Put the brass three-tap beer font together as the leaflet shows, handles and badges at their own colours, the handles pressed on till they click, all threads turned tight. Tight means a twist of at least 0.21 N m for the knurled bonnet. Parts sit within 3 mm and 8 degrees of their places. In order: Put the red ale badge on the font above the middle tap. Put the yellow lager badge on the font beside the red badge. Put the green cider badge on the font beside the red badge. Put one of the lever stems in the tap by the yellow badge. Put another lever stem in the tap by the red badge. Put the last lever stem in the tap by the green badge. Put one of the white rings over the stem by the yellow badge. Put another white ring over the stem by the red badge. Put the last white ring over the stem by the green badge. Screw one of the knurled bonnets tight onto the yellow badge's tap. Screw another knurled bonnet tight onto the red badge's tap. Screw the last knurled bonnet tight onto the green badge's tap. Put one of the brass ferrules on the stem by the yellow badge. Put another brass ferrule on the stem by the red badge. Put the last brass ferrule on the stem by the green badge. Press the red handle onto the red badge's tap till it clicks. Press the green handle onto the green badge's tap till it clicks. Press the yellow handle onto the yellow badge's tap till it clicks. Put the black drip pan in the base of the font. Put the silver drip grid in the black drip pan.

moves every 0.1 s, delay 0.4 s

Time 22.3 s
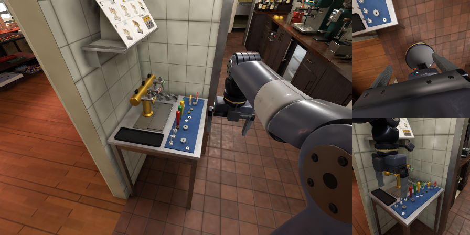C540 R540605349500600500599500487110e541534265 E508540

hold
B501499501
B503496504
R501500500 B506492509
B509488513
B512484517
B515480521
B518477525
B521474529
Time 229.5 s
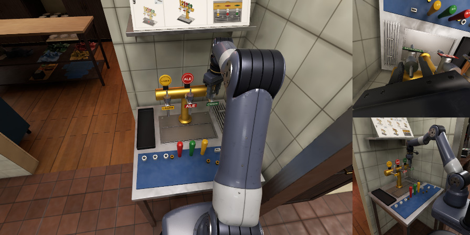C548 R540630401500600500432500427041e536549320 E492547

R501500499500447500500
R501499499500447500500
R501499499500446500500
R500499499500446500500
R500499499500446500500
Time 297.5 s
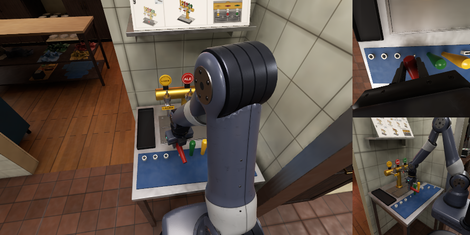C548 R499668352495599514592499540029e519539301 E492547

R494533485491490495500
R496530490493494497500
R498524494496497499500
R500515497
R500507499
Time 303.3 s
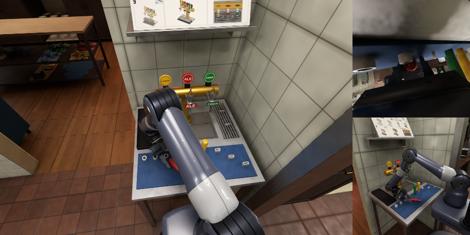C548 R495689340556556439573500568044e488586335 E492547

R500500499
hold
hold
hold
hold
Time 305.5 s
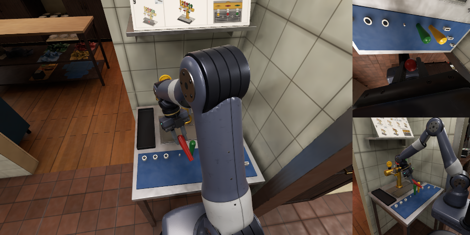C548 R504646346527590465585495552029e514543307 E492547

R510472512516506507500
R510472513517506507500
R510473514517506506500
R511473516517507506500
R511473517517507506500
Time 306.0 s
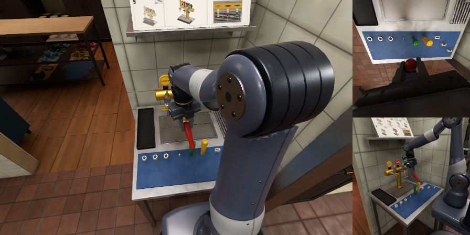C548 R509631352510599492591494540029e525534288 E492547

R511474519517507506500
R512473522517507506500
R512475525516507506500
R512476528515507505500
R512480533513506504500
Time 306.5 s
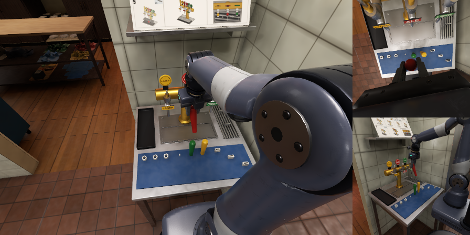C548 R514616360498597523596495527029e531530271 E492547

R510485534509505502500
R506491527505503501500
R502496517
R501499507501500500500
R501499502501500500500
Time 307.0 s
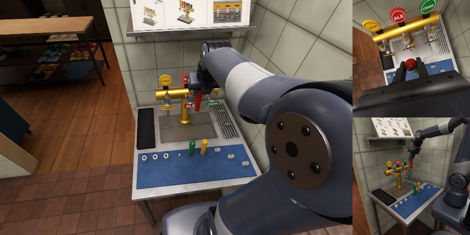C548 R520604376494588548599500514029e532530266 E492547

hold
hold
hold
hold
hold
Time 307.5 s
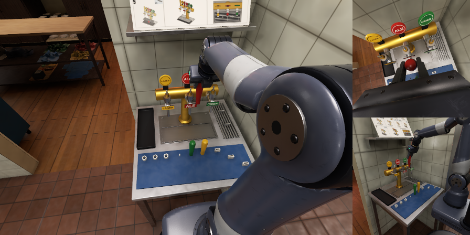C548 R521603382494586551599500512029e532530271 E492547

hold
R498496503
R496492508
R493487513
R490483517
R488481520
R490483521
R492487521
R494494520
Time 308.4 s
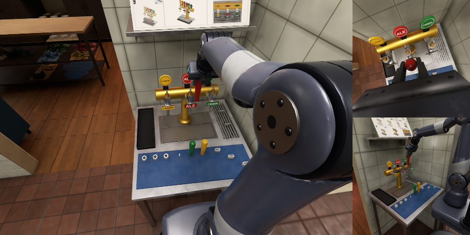C548 R519600386494586551599499512029e532531274 E492547

R497501516
R499506511
R500508505
R501509501
R501507499
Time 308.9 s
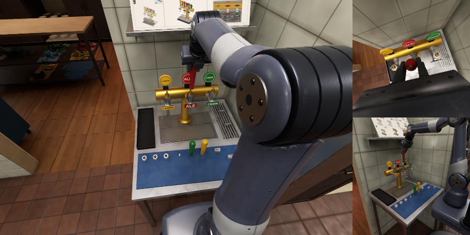C548 R513592397494586551599500512029e530532284 E492547

R501508499
hold
hold
R501506499
R501503499
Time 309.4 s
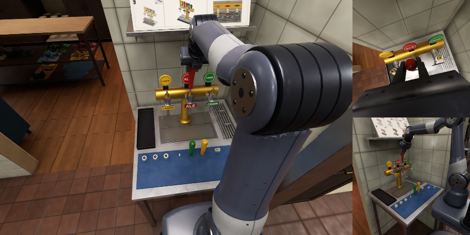C548 R513595400494585552599500512029e529533287 E492547

R501497499
R501492497
R501490493
R502493488
R503498485
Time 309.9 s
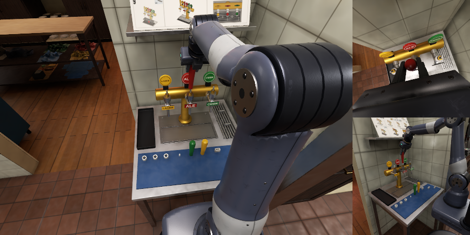C548 R513595400494586551599500512029e529533287 E492547

R504500484
R506505485
R507508487
R507510489
R507510488
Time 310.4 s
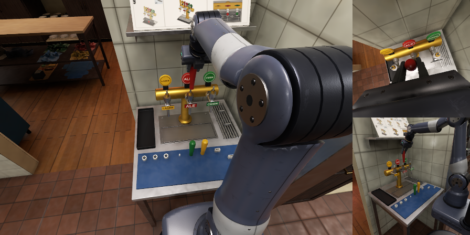C548 R514592394494586551599500512029e530532283 E492547

R507510488
R507510488
R507510489
R507510489
R505507491
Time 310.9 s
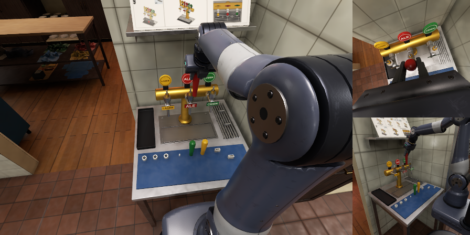C548 R518598387494586551599500512029e531531275 E492547

R503504494
R502502497
hold
hold
hold
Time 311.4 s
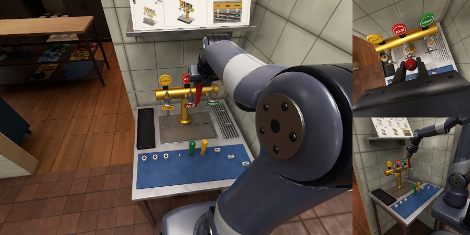C548 R520602383494586551599500512029e532531272 E492547

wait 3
R499496503
R496492507
R493487512
R490482516501500501500
R489480519
R490483519501500500500
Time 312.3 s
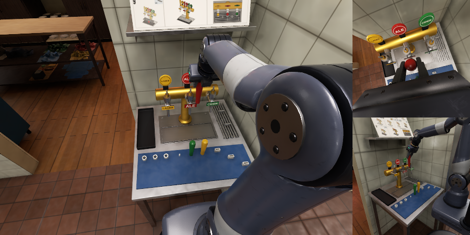C548 R520602383494586551599500512029e532531272 E492547

R492488520
R495494519
R497500516
R499506510
R500509504
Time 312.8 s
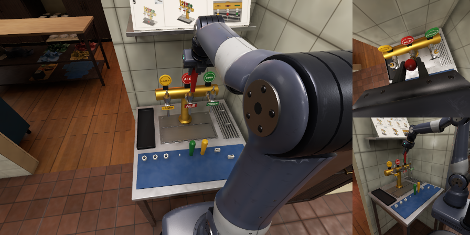C548 R514593394494585552599500512029e530532281 E492547

R501509501
R501507500
R501506499
hold
R500500499
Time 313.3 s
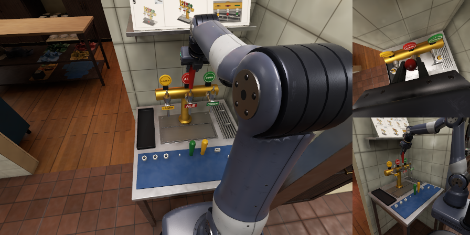C548 R513595399494585552599500512029e529533286 E492547

hold
hold
R501503499
R501506499
R501509500
R501510500
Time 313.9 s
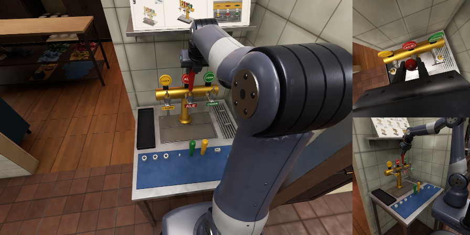C548 R513597399494585552599500512029e529533286 E492547

R500510500
R500511499500500500500
R500513500
R501514500
hold
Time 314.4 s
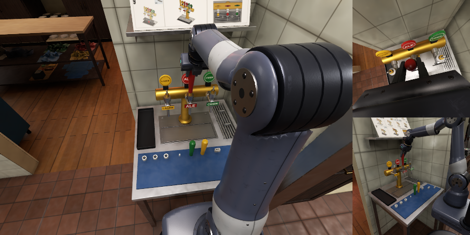C548 R513600399494585553599500512029e529533287 E492547

hold
R500512500
R500510500
R501506500
R501502499
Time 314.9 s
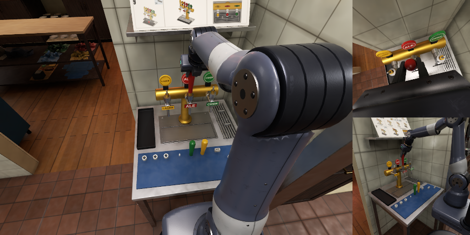C548 R513601400493584555599500512029e529533287 E492547

R501499499
R501497499
hold
hold
R501498499
R501499499500500500514
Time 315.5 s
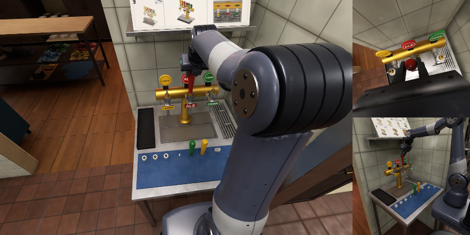C548 R513600399494585553599500512029e529533287 E492547

hold
R500500499
hold
hold
R501500500
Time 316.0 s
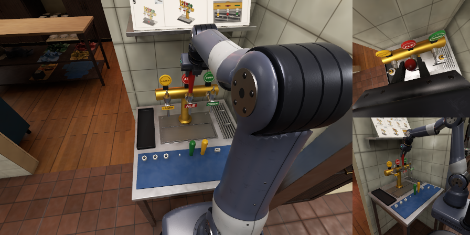C548 R513600399494585552599500512037e529533287 E492547

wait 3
R501499492
R502499485
R503502475
R504509469499500500500
R504522467497499500500
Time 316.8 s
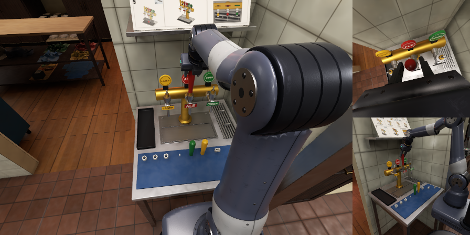C548 R513601399494585552599500512043e529533287 E492547

R503534468495499499500
R502540470494499499500
R502542471494499500500
R503543471495499500500
R503543470495499499500
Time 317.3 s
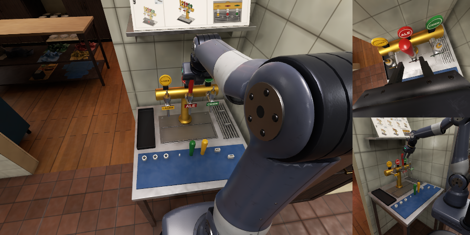C548 R515605386493586551599500513043e531531277 E492547

R502543470494499499500
R502543470494499499500
R502543470494499500500
R502542472495499500500
R502540476496499499500
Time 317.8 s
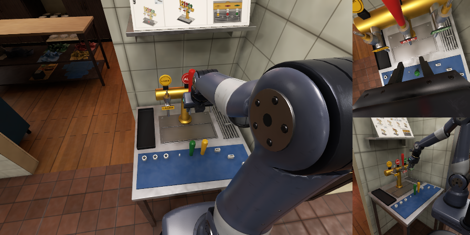C548 R516628370494591542599500515043e531531275 E492547

R502535481496499499500
R501525489
R501515496
R500507499
hold
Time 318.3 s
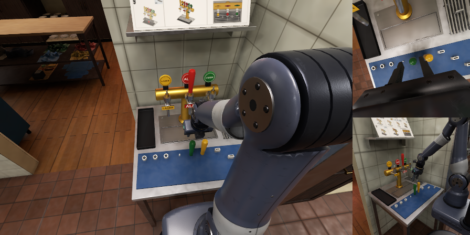C548 R517651355495594533599500516043e530532282 E492547

hold
hold
hold
hold
hold
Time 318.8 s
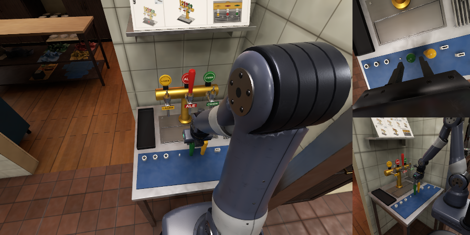C548 R517659352495595531599500517043e529533288 E492547

R500503501
R500508503
R500515505
R499520506
R499520507
R499518506
R500513504
R500508502
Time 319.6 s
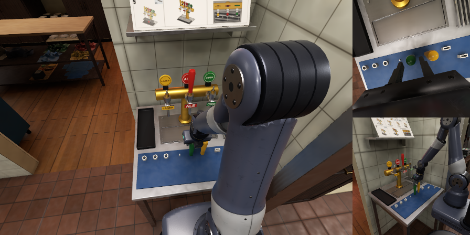C548 R517664354495595531599500517043e528535292 E492547

hold
hold
hold
R501500499500500500478
hold
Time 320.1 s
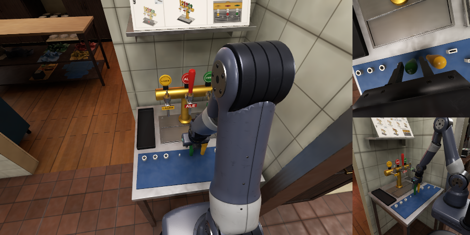C548 R516671357495595531599500517043e526539303 E492547

hold
hold
hold
hold
hold
hold
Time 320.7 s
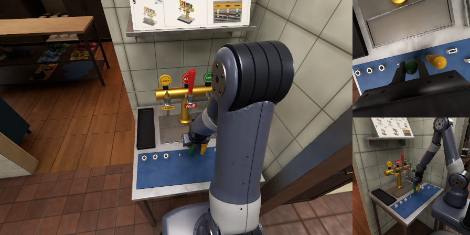C548 R517671356495595531599500517030e526539303 E492547

R500494500
R501488500
R503477504
R506468509500501500500
R509461515
R512459519500502500500
R514456522500502500500
R515455523500503500500
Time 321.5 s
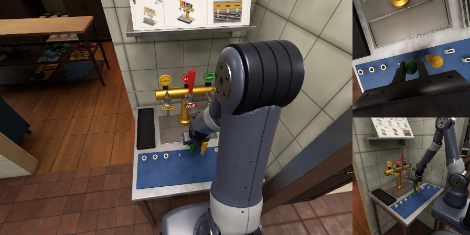C548 R517666357495595531599500517029e527537298 E492547

R514455523500503500500
R514455523
R514456523500502500500
R514456523500503500500
R514456523
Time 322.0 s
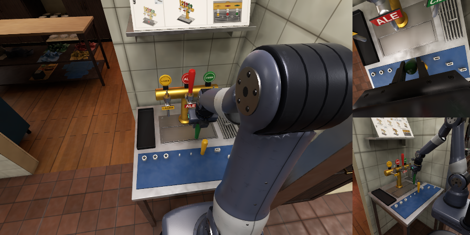C548 R523644368496595531599500513029e531533286 E492547

R514456523501502500500
R514457522501503500500
R515455523500503500500
R515457525500502500500
R515461526500502500500
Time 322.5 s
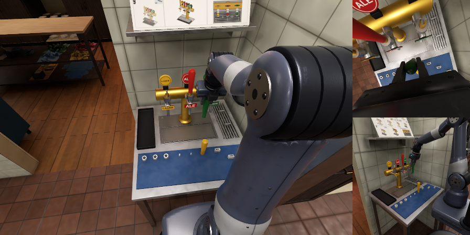C548 R530620380497595530600500509029e533532284 E492547

R514469527500503500500
R512477527
R507488521
R503495514501501500500
R500498506
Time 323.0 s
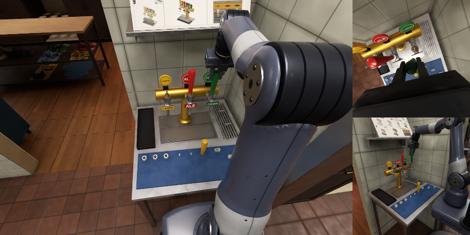C548 R537597393498595531600500505029e534534291 E492547

R500499501
hold
hold
hold
hold
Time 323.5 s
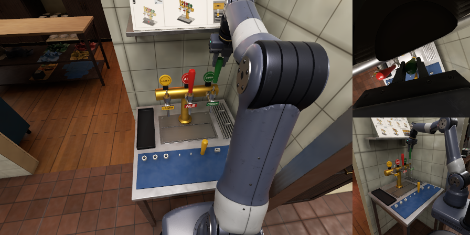C548 R540591403499595531600500502029e535538301 E492547

hold
R500502499
R500506499
R500511500
R500513500500500499500
R500513500
R500510499
R501507499
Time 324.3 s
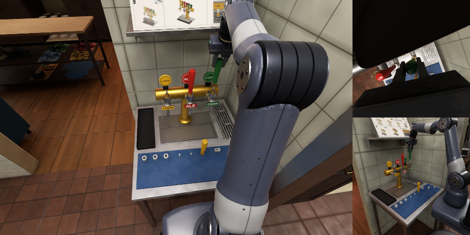C548 R540592403499595531600500502029e535538301 E492547

R501505499
hold
R500500499
hold
hold
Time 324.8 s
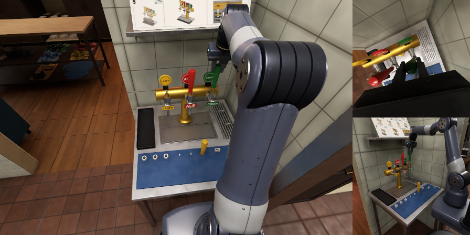C548 R540599403500595531600500502029e535538301 E492547

R501502499
R501506499
R500509499
R500510499
R500509500
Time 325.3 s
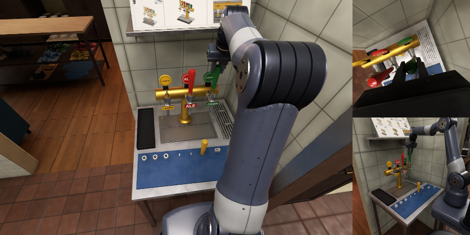C548 R540599404500595531600500502029e535538301 E492547

R501511500
R501513501
R500515500
hold
hold
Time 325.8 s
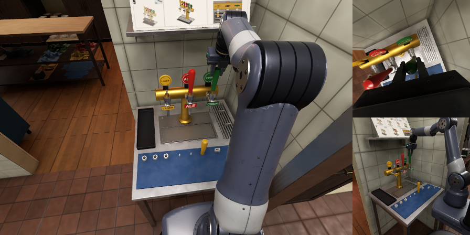C548 R540602404500595532600499502029e535538302 E492547

hold
R501512500
R501510500
R500506500
R500502499
R500499499
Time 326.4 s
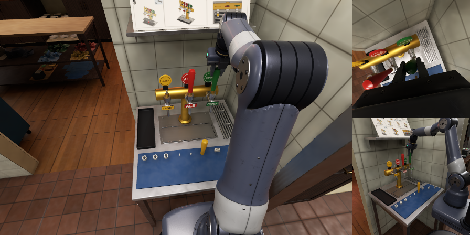C548 R540603404500594533600499502029e535538302 E492547

R501497499
hold
hold
R500497498
hold
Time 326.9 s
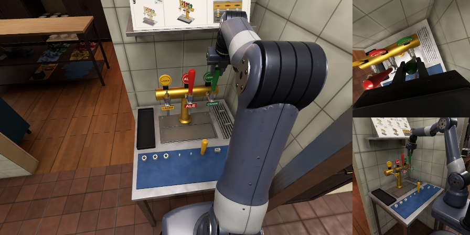C548 R540602403500595531600499502029e535538301 E492547

hold
R501498499
R501499500500500500514
hold
hold
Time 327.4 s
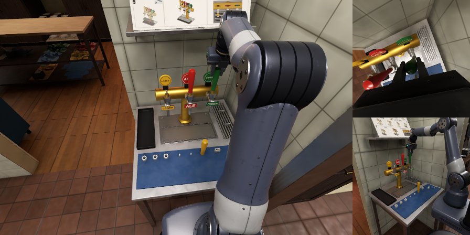C548 R540602403500595531600500502029e535538301 E492547

R500501499
hold
hold
hold
hold
R501499492
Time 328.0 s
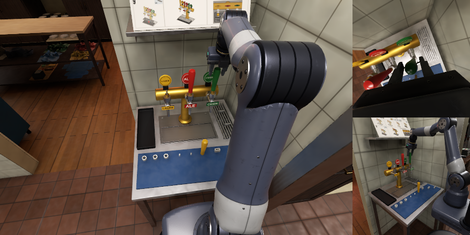C548 R540602404500595531600500502043e535538302 E492547

R501499484
R500502475
R498508468
R496520466
R494532467
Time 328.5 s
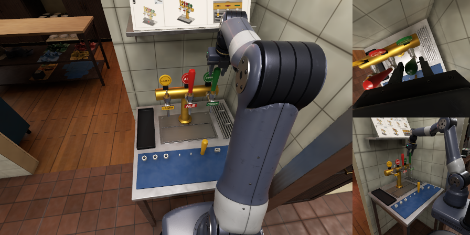C548 R540603403500595531600500502043e535538301 E492547

R493539468
R493541467
R493542468
R493541469
R493542468
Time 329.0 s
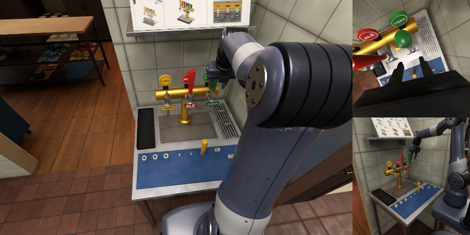C548 R539611387500595531600499502043e534533288 E492547

R493541468500501501500
R493541468
R493541469
R494539473
R495535479
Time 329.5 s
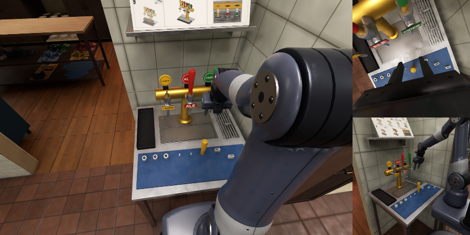C548 R535636368500595531600500502043e533532281 E492547

R497525488
R499515496
R500507499
hold
R500500500
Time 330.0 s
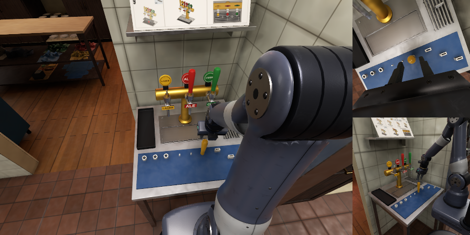C548 R532655355500595531600500501043e533533285 E492547

hold
hold
hold
R501503501
R501508502
R500515505
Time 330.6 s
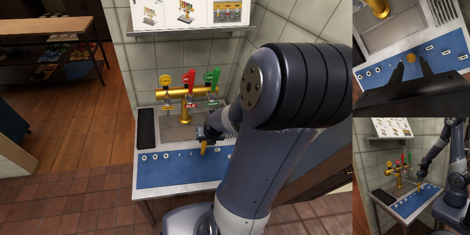C548 R532659354499595531600500501043e533534288 E492547

R500520507
R500521507
R500519506
R500513504
R500507502
R500503500
